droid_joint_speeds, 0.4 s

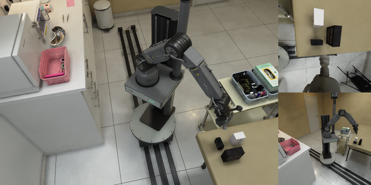R joints -73 36 10 99 -13 24 118, 153 561 935, 6 37 -93, 45 82 35, 40. Torso joints 503. Base. Camera 831 522 1999, -48 -37 -80, -56 83 -5

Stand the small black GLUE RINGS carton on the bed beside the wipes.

[-0.01, -0.02, -0.01, 0.01, -0.01, -0.01, 0.01, 0.00, 0.000, 0.000, 0.000, 0.000]
